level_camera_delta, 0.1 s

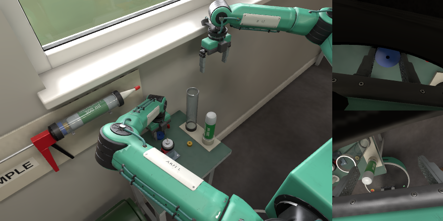R 170 525 773, 0 100 0, 83 0 55, 110. L -73 830 651, 0 100 1, 76 0 65, 44. Base. Camera 844, -4 71 70, 100 5 0

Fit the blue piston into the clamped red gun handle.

R500500500 L500494499500500500492 B500500500
